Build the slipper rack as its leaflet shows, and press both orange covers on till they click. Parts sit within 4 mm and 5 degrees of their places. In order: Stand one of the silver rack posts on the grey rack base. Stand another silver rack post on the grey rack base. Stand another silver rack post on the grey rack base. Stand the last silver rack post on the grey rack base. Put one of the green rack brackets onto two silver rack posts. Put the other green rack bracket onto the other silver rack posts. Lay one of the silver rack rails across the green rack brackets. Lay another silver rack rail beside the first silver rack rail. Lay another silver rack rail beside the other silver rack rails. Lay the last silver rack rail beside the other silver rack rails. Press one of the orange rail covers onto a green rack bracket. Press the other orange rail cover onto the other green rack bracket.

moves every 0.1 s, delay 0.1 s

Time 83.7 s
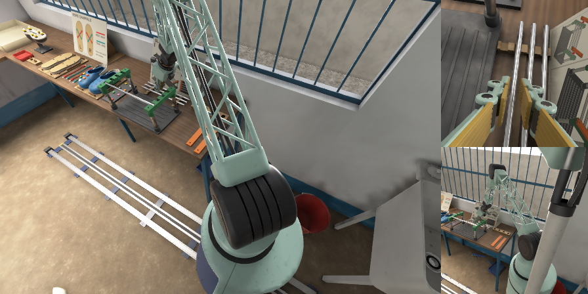C554 R400692509456586527552500585018e461523422

R504516497
R503511498
R502506499
R501502500
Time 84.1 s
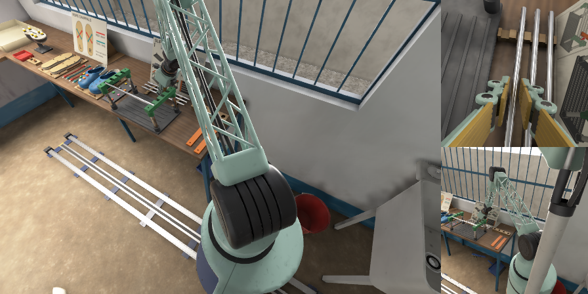C554 R401699508456585527552500585018e461528424

hold
hold
R500500500500500499482
hold
hold
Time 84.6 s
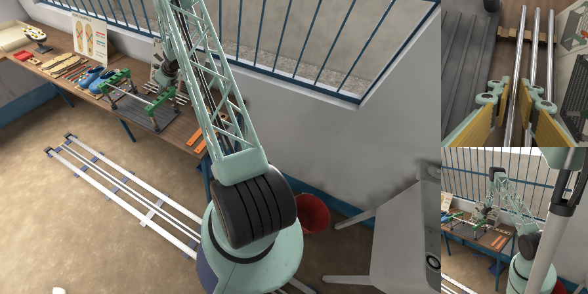C554 R401699508456586527552499585018e461528424

hold
hold
hold
R500494500
R500483500
